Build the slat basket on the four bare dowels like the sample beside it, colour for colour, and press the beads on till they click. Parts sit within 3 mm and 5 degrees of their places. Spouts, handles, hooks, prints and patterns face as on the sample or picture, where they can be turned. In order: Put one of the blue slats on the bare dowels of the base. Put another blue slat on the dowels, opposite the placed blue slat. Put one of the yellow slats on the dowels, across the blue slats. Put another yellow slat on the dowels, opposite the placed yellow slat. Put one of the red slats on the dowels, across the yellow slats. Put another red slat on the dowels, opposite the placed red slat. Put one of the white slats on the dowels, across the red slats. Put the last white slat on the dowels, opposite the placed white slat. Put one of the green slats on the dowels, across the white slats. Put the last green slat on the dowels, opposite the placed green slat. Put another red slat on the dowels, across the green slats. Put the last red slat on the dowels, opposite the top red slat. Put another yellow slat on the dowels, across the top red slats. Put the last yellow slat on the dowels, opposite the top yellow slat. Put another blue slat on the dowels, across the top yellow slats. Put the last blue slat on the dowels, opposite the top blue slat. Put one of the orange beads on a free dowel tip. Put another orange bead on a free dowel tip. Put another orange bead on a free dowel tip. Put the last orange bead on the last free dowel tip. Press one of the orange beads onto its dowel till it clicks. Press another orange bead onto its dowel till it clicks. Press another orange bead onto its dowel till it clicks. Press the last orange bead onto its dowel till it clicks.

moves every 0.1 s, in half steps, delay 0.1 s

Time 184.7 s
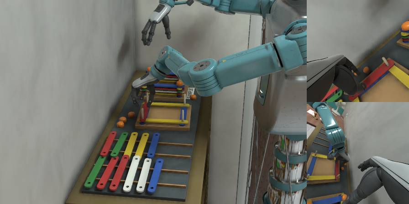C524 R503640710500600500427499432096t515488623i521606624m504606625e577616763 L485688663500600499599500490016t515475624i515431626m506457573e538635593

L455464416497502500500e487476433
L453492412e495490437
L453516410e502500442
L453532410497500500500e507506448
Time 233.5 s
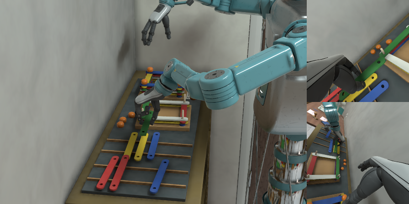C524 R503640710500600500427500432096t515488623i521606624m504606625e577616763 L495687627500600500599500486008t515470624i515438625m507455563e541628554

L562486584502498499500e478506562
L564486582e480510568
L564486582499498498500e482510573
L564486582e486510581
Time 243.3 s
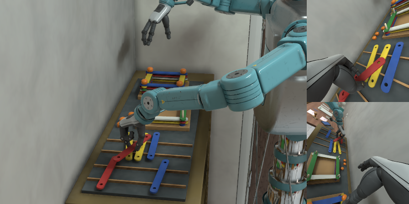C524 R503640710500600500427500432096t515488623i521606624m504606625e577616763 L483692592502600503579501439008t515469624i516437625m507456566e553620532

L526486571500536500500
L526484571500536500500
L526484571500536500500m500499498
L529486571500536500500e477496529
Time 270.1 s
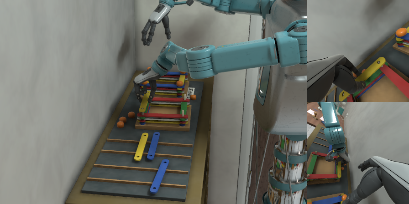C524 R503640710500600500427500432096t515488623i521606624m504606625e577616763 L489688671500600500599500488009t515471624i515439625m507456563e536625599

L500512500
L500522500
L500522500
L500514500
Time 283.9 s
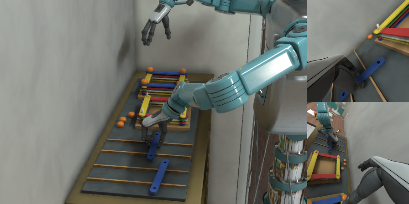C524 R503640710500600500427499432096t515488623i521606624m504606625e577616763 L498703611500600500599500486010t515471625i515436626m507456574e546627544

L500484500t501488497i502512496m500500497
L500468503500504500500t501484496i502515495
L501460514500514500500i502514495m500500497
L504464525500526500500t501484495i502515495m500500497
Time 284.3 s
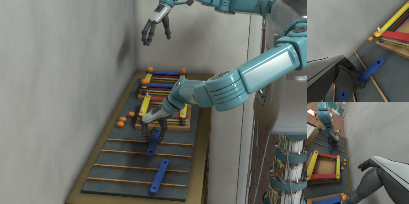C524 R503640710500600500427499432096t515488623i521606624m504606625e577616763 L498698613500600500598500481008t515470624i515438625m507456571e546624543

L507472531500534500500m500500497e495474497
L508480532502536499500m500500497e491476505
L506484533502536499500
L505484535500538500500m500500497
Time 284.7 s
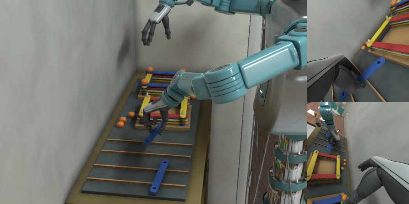C524 R503640710500600500427500432096t515488623i521606624m504606625e577616763 L499693619500600500590500457008t515470624i515438625m507456568e544620543

L506484533500538500500
L508484535500538500500m500500497
L508484535500538500500
L506484533500536500500t502485496m500499497
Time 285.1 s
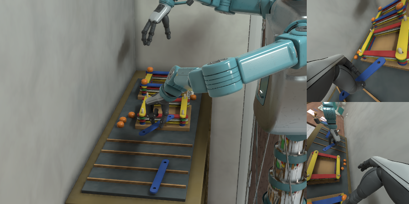C524 R503640710500600500427500432096t515488623i521606624m504606625e577616763 L501689627500600500574500433008t515470624i515438625m507456565e542616546

L506484533502536499500e485472523
L506484533502538499500e483466527
L506484533500538500500
L506484533500536500500
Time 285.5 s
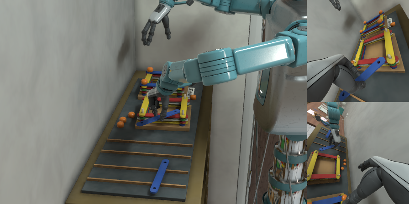C524 R503641710500600500427500432096t515488623i521606624m504606625e577616763 L503686634500600500553500416009t515470624i515438625m507455563e539610551

L506486533500536500500
L506486533500538500500
L508488535500538500500
L508490535500538500500
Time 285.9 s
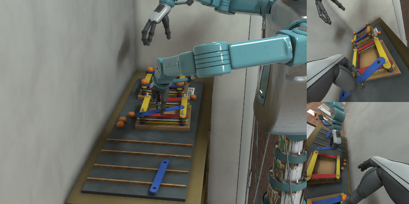C524 R503640710500600500427500432096t515488623i521606624m504606625e577616763 L504683641500600500529500404009t515470624i515438625m507455563e537609557

L509488534500538500500
L508488532500538500500
L508490532500536500500
L507494528502530499500
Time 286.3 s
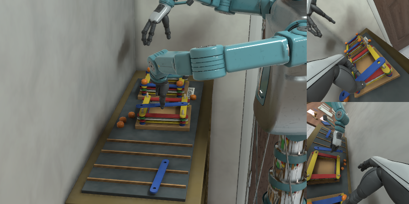C524 R503640710500600500427500432096t515488623i521606624m504606625e577616763 L506681648500600500502500400009t515470624i515438625m507455563e535613563

L504498520500522500500e494508525
L502502512501514502500e497502515
L499500506
L501500502500502500500
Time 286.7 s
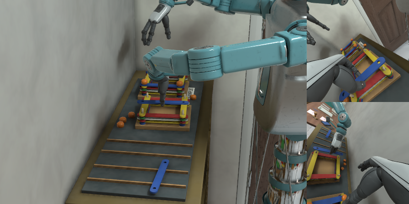C524 R503640710500600500427499432096t515488623i521606624m504606625e577616763 L506681651500600500490500400009t515470624i515438625m507455563e534615567

L500500500
hold
L500504500
L499518498500502500500
L496532498500504500500
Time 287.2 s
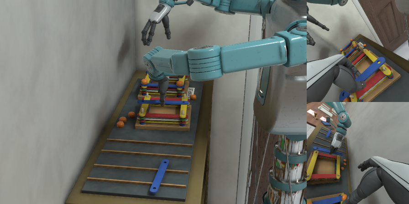C524 R503640710500600500427500432096t515488623i521606624m504606625e577616763 L506681651500600500490500401009t515470624i515438625m507455563e534616567

L496528498
L499516498
L502508499
L500508500
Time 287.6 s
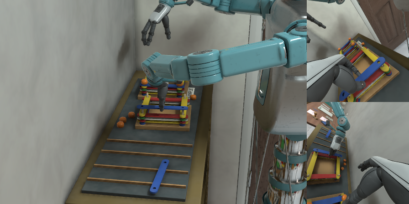C524 R503640710500600500427500432096t515488623i521606624m504606625e577616763 L506686651500600500488500401009t515470624i515438625m507455563e534619568

L500508500
L500510500
hold
hold
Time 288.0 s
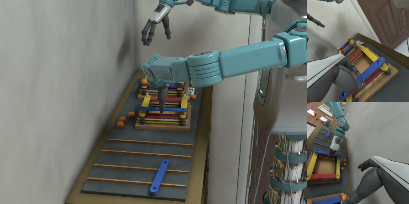C524 R503640710500600500427500432096t515488623i521606624m504606625e577616763 L506688651500600500488500401009t515470624i515438625m507455563e535620568

hold
L500512500
L500520500
L500516500
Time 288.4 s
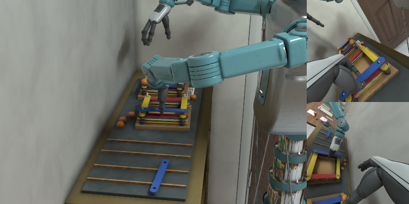C524 R503640710500600500427499432096t515488623i521606624m504606625e577616763 L506690651500600500488500401009t515470624i515438625m507455563e535621569

hold
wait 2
Lt500492498i501508498
Lt501500500i500501500
Lt500501500i500499500
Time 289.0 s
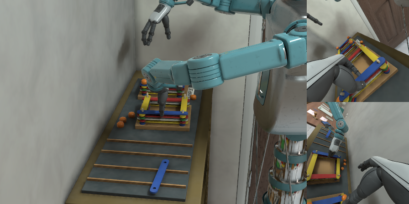C524 R503640710500600500427500432096t515488623i521606624m504606625e577616763 L506691651500600500488500401009t515470624i515437625m507455563e535622569

Lt500502500i500499500
Lt500502500i500498500
Lt500502500i500497500
Lt500506500i500493500m500501504
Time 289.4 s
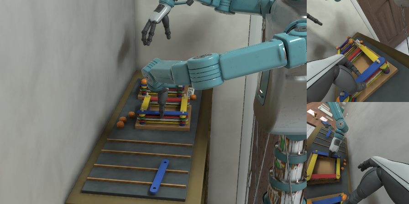C524 R503640710500600500427500432096t515488623i521606624m504606625e577616763 L506691651500600500488500401013t515473624i515435626m507455562e535622569

Lt500505500m500501506
hold
Lm499500506
Lm499500506
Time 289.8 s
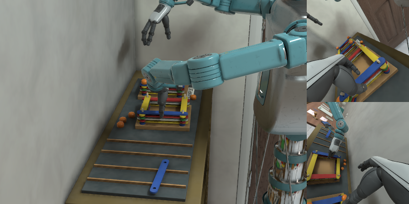C524 R503640710500600500427500432096t515488623i521606624m504606625e577616763 L506691651500600500488500401020t515478624i515429626m507456569e535622569

Lm500500502
L500490497500498500500m500500502
L500472487500494500500m500500502
L499466467498484501500m500500502
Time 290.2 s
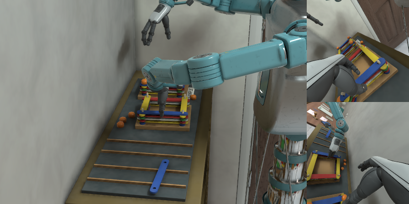C524 R503640710500600500427499432096t515488623i521606624m504606625e577616763 L506688650500600500490500400021t515478624i515428626m506456573e535620567

L498478443500472500500e512462439
L497492426500466500500m500500501
L497504420500464500500
L498510422500462500500
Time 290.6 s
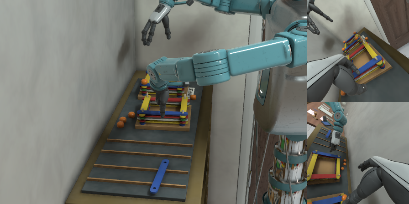C524 R503640710500600499427499432096t515488623i521606624m504606625e577616763 L505686636499600500513500401021t515478624i515428626m506456574e539613553

L498512422500462500500
L498512422500462497500e533482442
L498512422500462497500e534482447
L498512422500462500500
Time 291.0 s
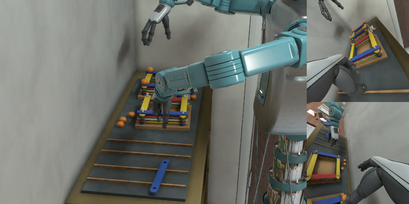C524 R503640710500600499427499432096t515488623i521606624m504606625e577616763 L505688619500600500541500409021t515478624i515428626m506456574e545610540

L497512423498462501500
L498514422500462500500
L498514422499462498500
L496512421499462498500
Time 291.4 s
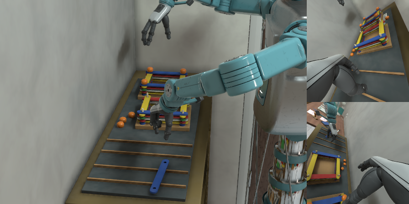C524 R503640710500600499427499432096t515488623i521606624m504606625e577616763 L504691602500600500564500423021t515478624i515428626m506456574e555611529

L496512421500464500500
L498512422500464500500
L498512422500462500500
L498512422498462501500
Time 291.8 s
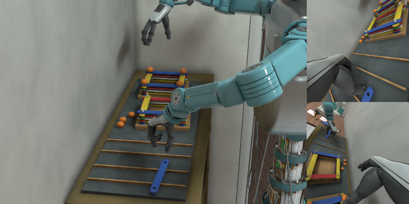C524 R503640710500600500427499432096t515488623i521606624m504606625e577616763 L503694585500600500583500444021t515478624i515428626m506456574e565613521

L498512422498462501500
L498514424500464500500
L498514430500468500500e526500487
L497514446499474498500e518498491
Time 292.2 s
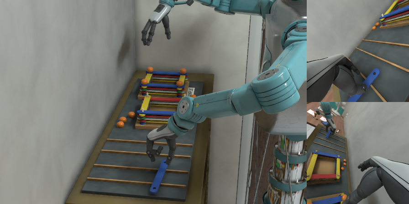C524 R503640710500600500427499432096t515488623i521606624m504606625e577616763 L503696569500600500595500467021t515478624i515428626m506456574e572614517

L500516464499482498500e507500497
L501516482500490500500
hold
L499502498
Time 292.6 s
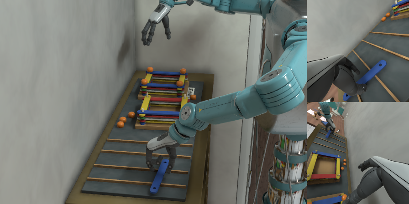C524 R503640710500600500427500432096t515488623i521606624m504606625e577616763 L502699564500600500597500476021t515478624i515428626m506456574e574615516

hold
hold
L500516500t500495500i500506500
L500530500
L500524500t500495500i500506500
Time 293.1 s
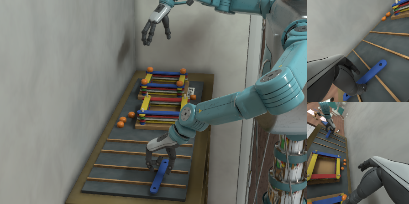C524 R503640710500600500427499432096t515488623i521606624m504606625e577616763 L502701564500600500597500476017t515476624i515431626m506456574e572616517

Lt500496500i500507500
Lt500496500i500506500
Lt500496500i501507500
Lt500497499i501505498
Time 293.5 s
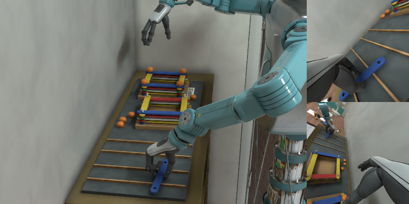C524 R503640710500600500427499432096t515488623i521606624m504606625e577616763 L502703564500600500597500476010t515472625i515437626m506456574e572616517

L500498500t501491497i502510496m500500497
L500484500t501485495i502515494
L501468507500502500500t501483495i502515495m500500497
L502462537500512500500m500500497
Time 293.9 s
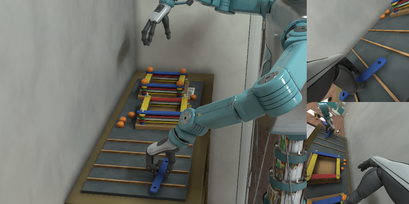C524 R503640710500600500427500432096t515488623i521606624m504606625e577616763 L502701564500600500597500476009t515471624i516439625m506456572e573615516

L503464567500522500500m500500497
L503470590499530498500m500500497
L505476601500534500500m500500497e451496529
L507480607500536500500e445492534
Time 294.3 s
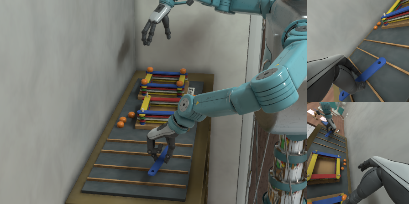C524 R503640710500600500427500432096t515488623i521606624m504606625e577616763 L503694579500600499591500459009t515471624i515439625m507456569e567614520

L506482606500536500500m500500497e443494541
L504482607500536500500e444494542
L504480607500536500500m500500497e442492549
L506480606502534499500e441490558
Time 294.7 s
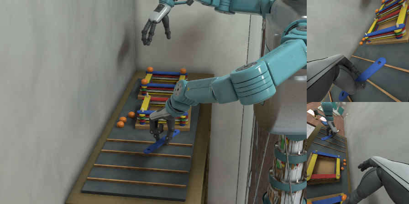C524 R503640710500600500427500432096t515488623i521606624m504606625e577616763 L505690602500600499577500437009t515471624i515439625m507456566e554613530

L504480604502534499500e445486560
L506482606501536502500t502485496m500499498e447488565
L506482606501536502500e450488571
L506482606500534500500e452486580
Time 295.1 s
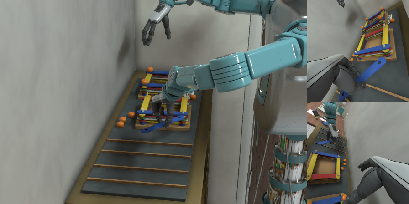C524 R503640710500600500427500432096t515488623i521606624m504606625e577616763 L506686625500600499558500419009t515471624i515439625m507455563e543610544

L506484606502534499500e457486581
L506486606502536499500e462492587
L506490606500536500500e467500593
L506492606501536502500
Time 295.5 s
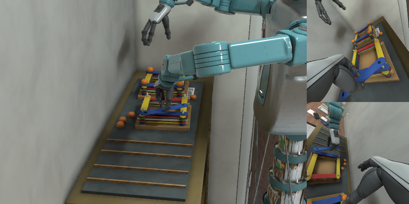C524 R503640710500600500427500432096t515488623i521606624m504606625e577616763 L508683647500600499535499406009t515471624i515439625m507455562e535608563

L506494606501536502500
L503492606500534500500
L504492604500534500500
L505492599501534502500
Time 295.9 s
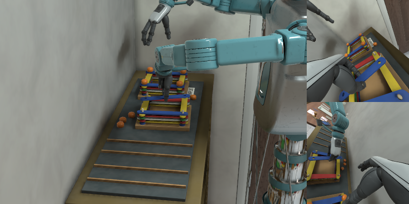C524 R503640710500600500427500432096t515488623i521606624m504606625e577616763 L509681670500600499510499401009t515471624i515439625m507455562e532614584

L505494586501530502500e510522592
L503500562501520502500
L500502538501512502500
L501504517
